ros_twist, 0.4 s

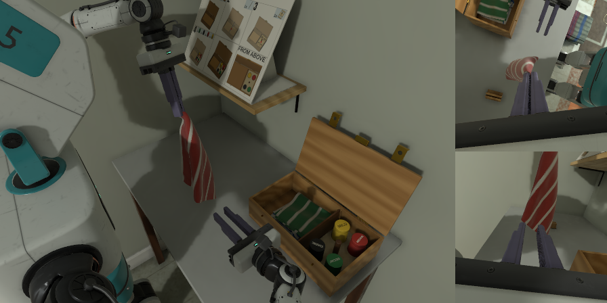R 406 -78 147, -1 99 -11, 100 1 0, 23. L 415 115 387, -1 -32 -95, -87 -47 17, 2. Base. Camera 143 -538 818, 41 65 -64, 82 -58 -5

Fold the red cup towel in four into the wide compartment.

right_twist: {linear: {x: 0.000, y: 0.000, z: 0.000}, angular: {x: 0.00, y: 0.00, z: 0.00}}
right_gripper: {position: 0.023}
left_twist: {linear: {x: 0.002, y: -0.002, z: 0.001}, angular: {x: -0.07, y: 0.21, z: 0.65}}
left_gripper: {position: 0.000}
cmd_vel: {linear: {x: 0.000, y: 0.000}, angular: {z: 0.000}}
